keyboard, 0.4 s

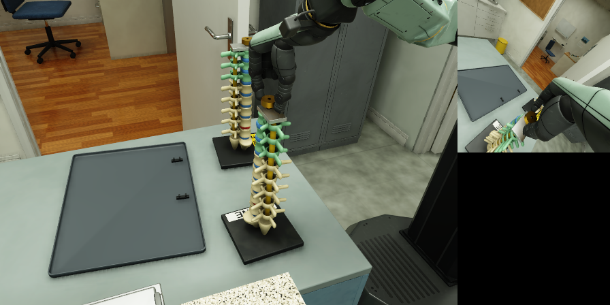R 77 323 597, 0 100 0, -56 -1 83, 20, tips 19 30 151, 20 84 152, 9 53 78, -13 51 68. Base. Camera 686, 0 60 80, 100 0 0

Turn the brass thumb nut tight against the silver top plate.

> z63 thumb 1 -24 -5 index 1 20 -5 middle -1 1 10 ring 0 -2 8
